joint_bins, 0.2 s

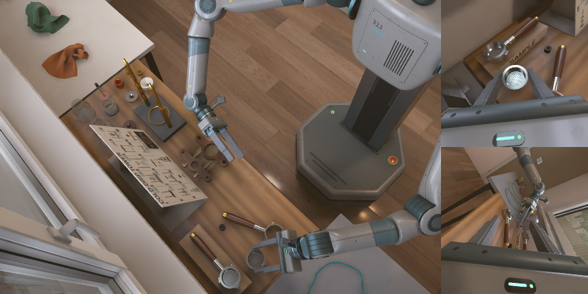R joints 82 47 -125 81 22 50 168, 636 -164 894, 12 97 -22, 56 12 82, 81. L joints 45 26 -45 76 -128 52 -8, 820 137 811, 57 -43 -70, -61 -79 0, 68. Torso joints 722. Base. Camera 933 271 2148, -20 -36 -91, -74 66 -10

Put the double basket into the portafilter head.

128 128 128 128 128 128 128 160 116 138 129 165 111 139 153 115 128 128 128 128
